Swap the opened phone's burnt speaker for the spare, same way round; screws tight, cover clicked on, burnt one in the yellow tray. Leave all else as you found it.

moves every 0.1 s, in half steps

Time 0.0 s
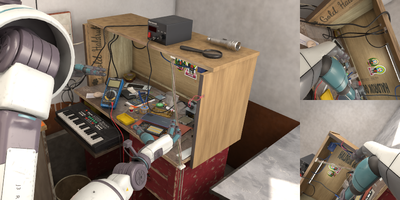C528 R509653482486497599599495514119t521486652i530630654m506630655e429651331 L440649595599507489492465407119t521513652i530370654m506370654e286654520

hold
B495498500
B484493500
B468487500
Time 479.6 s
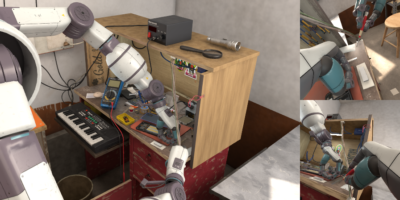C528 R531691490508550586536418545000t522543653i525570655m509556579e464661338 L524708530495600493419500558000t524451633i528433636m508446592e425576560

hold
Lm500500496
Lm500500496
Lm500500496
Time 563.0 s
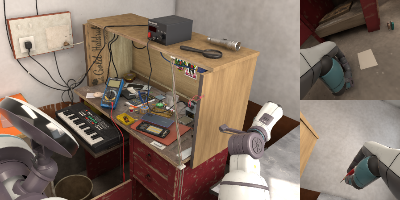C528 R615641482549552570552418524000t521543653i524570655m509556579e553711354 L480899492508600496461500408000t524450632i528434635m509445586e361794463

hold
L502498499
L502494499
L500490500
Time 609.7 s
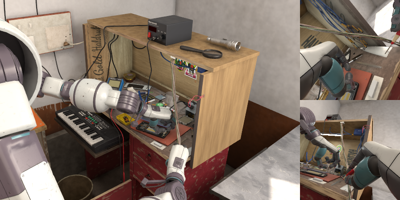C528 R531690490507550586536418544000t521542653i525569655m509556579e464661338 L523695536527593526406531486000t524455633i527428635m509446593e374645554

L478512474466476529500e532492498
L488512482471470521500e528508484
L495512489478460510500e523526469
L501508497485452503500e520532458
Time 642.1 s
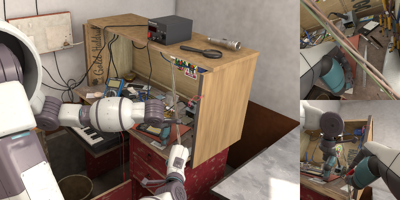C528 R531690490507550586536418544000t522543653i525570655m509556579e464661338 L522707529507600495478497403000t524451633i527433636m509445593e397662516

Lt500499499i500502499m500500499
Lt501498498i501503498m500500496
hold
Lm500500496
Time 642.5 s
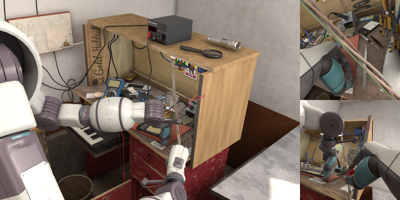C528 R531690490507550586536418544000t522543653i525570655m509556579e464661338 L522707529507600495478497403000t524451633i528434635m509445589e397662516

Lt500498499i500502499m500500496
hold
hold
hold
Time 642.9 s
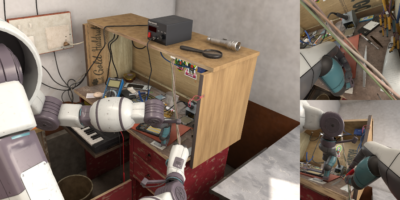C528 R531690490507550586536418544000t522543653i525570655m509556579e464661338 L522707529507600495478497403000t524451633i528434635m509445586e397662516

L498498501
Lm500500499
L500496500
Li500503499
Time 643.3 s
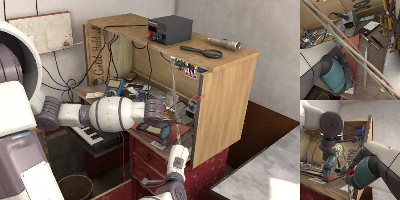C528 R531690490507550586536418544000t522543653i525570655m509556579e464661338 L522707529507600495478497403000t524451633i528434635m509445585e397662517

L500496500
L497496499
L496496501
L493498500
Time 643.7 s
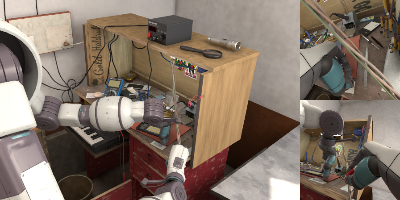C528 R531690490507550586536418544000t522543653i525570655m509556579e464661338 L522706529507600496478497403000t524451633i528434635m509445585e397662517

L490500499
L490500499
L490500499
L493500500
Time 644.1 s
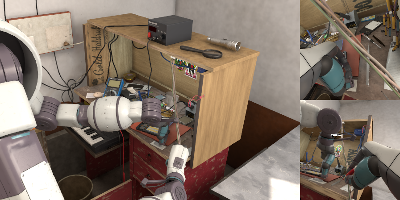C528 R531690490507550586536418544000t522543653i525570655m509556579e464661338 L520706529508600496478497403000t524451633i528434635m509445585e395663517

hold
hold
hold
L502500503500512500500
L505500504500526500500
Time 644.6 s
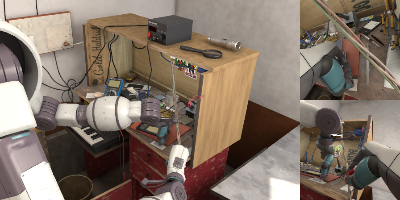C528 R531690490507550586536418544000t522543653i525570655m509556579e464661338 L520706529507600495473497404000t524451633i528434635m509445585e394663518

L504500507502534499500
L505500504502536499500
L503500505500536500500
L505498504500536500500e480486539
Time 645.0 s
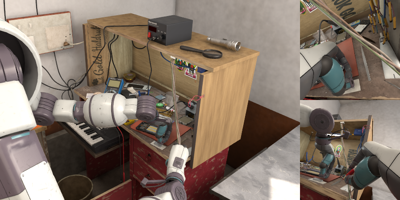C528 R531690490507550586536418544000t522543653i525570655m509556579e464661338 L521706530505600495449498414000t524451633i528434635m509445585e390662524

L505500504499534498500
L506500506499534498500
L506502506499536498500
L507500503499536498500
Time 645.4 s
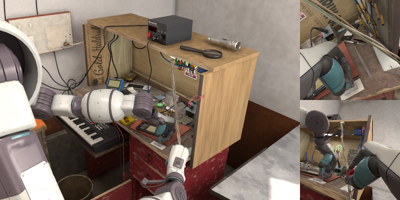C528 R531690490507550586536418544000t522543653i525570655m509556579e464661338 L522706531504600494430499429000t524451633i528434635m509445585e387659531

L505502504500534500500
L505500504500534500500
L506500506499534498500e491476537
L506500506497536499500
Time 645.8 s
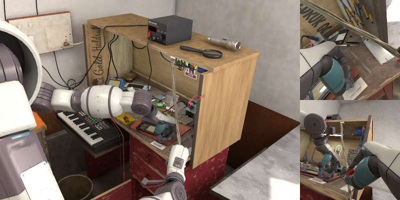C528 R531690490507550586536418544000t522543653i525570655m509556579e464661338 L523706531503600494415499448000t524451633i528434635m509445585e385655538

L506502506499536498500
L505500504499532498500
L503502501497520499500
hold
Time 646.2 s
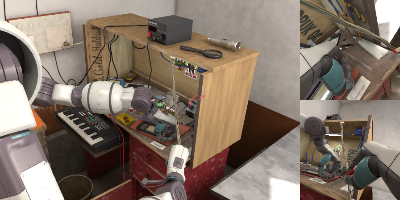C528 R531690490507550586536418544000t522543653i525570655m509556579e464661338 L524707532501600493407499465000t524451633i528434635m509445585e384651543

L500500500500502500500
hold
hold
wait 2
L500502500
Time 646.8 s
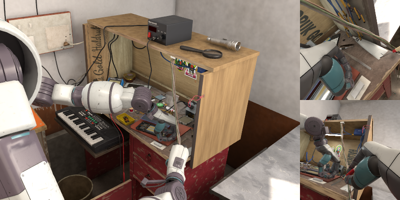C528 R531690490507550586536418544000t522543653i525570655m509556579e464661338 L524707532502600493406499465000t524451633i528434635m509445585e384651543

L500504500
hold
L500502500
L500502500
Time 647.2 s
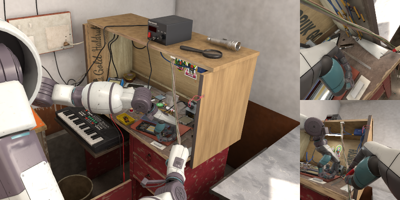C528 R531690490507550586536418544000t522543653i525570655m509556579e464661338 L524707532502600493406499465000t524451633i528434635m509445585e384651543

hold
L500502500
L500502500
hold
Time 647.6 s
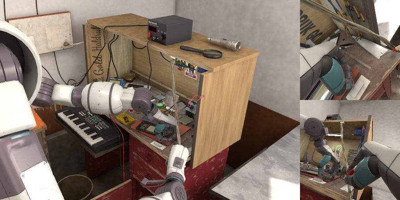C528 R531690490507550586536418544000t522543653i525570655m509556579e464661338 L524708532502600493406499465000t524451633i528434635m509445585e384651543

L500504500
L500500500
hold
hold
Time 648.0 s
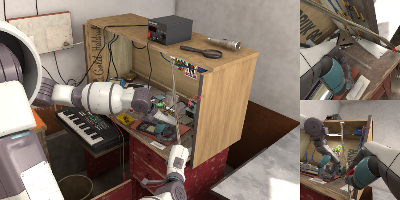C528 R531690490507550586536418544000t522543653i525570655m509556579e464661338 L524708532502600493406499465000t524451633i528434635m509445585e384651543

hold
hold
hold
Lt500499500i500500499m500500502
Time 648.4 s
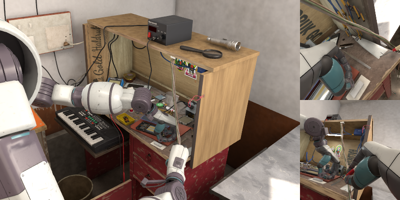C528 R531690490507550586536418544000t522543653i525570655m509556579e464661338 L524708532502600493406499465000t524451633i528434635m509445585e384651543

Lt500501500i500499500m500501504
Lt500503500i499496500m500500506
Lt500505500i499495500m500501504
Lt500503500m500500503
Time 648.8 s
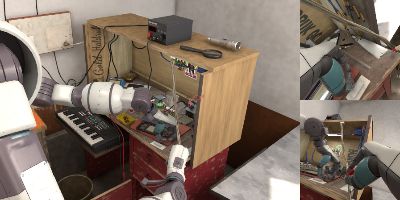C528 R531690490507550586536418544000t522543653i525570655m509556579e464661338 L524708532502600493406499465000t524454633i527430635m509446590e384651543

Lm500500502
hold
hold
hold
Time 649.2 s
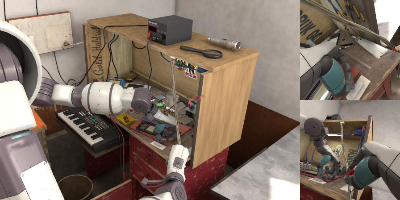C528 R531690490507550586536418544000t522543653i525570655m509556579e464661338 L524708532502600493406499465000t524455633i527428635m509446592e384651543

hold
hold
hold
hold
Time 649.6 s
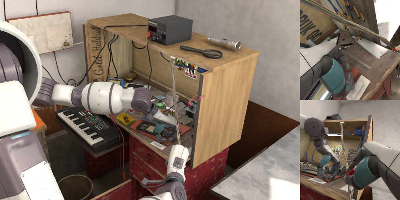C528 R531690490507550586536418544000t522543653i525570655m509556579e464661338 L524708532502600493406499465000t524455633i527428635m509446592e384651543

hold
L500498500
hold
L500496500
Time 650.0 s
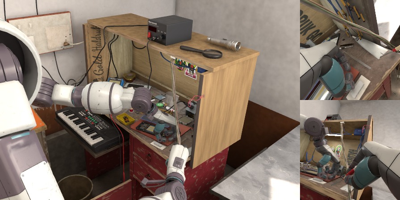C528 R531690490507550586536418544000t522543653i525570655m509556579e464661338 L524707532502600493406499465000t524455633i527428635m509446592e384651543

Lm499500501
L500496500
L499496503
hold
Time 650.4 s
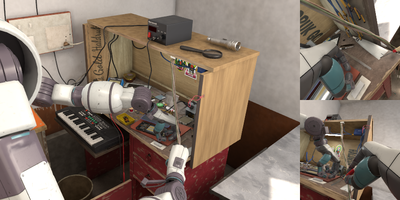C528 R531690490507550586536418544000t522543653i525570655m509556579e464661338 L524706532502600493406499465000t524455633i527428635m508446593e384651543

L497498507
L495500508
L492500510
L494500509
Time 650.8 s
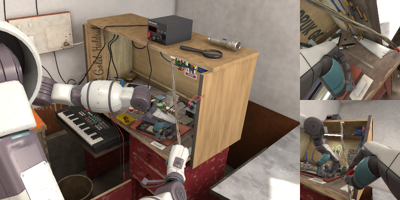C528 R531690490507550586536418544000t522543653i525570655m509556579e464661338 L523706534502600493406499465000t524455633i527428635m508446593e383651544

hold
hold
hold
L498476511509506492500
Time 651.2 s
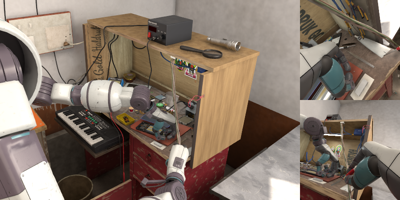C528 R531690490507550586536418544000t522543653i525570655m509556579e464661338 L523706534502600493406499465000t524455633i527428635m508446593e383650544

L497452525521510481500
L497442540531514475500
L499452539538516471500
L505460533540518467500
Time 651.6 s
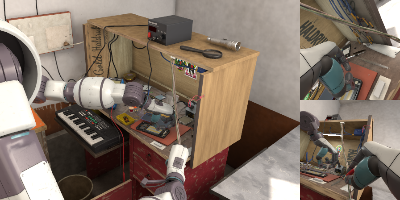C528 R531690490507550586536418544000t522543653i525570655m509556579e464661338 L523696542517598512405520475000t524455633i527428635m508446593e375649548

L510468520540518467500
L515472509540518467500e463518491
L519474504542520466500
L521480503542520466500
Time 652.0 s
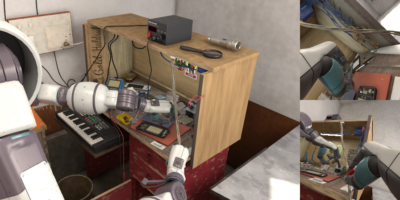C528 R531690490507550586536418544000t522543653i525570655m509556579e464661338 L528688546545582536412548500000t524455633i527428635m508446593e368653547

L525482505540518467500
L540480510537516469500
L556476516535516470500
L567482516530514473500
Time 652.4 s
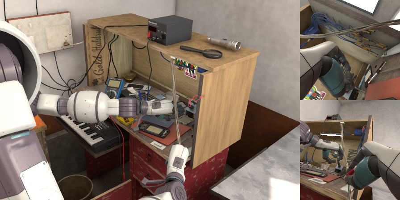C528 R531690490507550586536418544000t522543653i525570655m509556579e464661338 L538682549565559547426562524000t524455633i527428635m508446593e368660537

L571494511526512478500
L575512501521508484500
L569522493514506489500
L543522489507502493500
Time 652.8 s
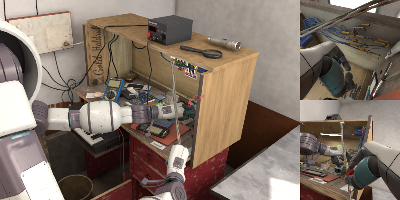C528 R531690490507550586536418544000t522543653i525570655m509556579e464661338 L552684549573546550434566536000t524455633i527428635m508446593e382668517

L516510495
L500502500
hold
hold
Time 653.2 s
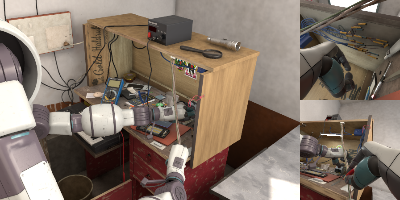C528 R531690490507550586536418544000t522543653i525570655m509556579e464661338 L553685549574545550434566536000t524455633i527428635m508446593e385669511

hold
L472502494494498506500
L443506489488494510500
L427510490484492515500
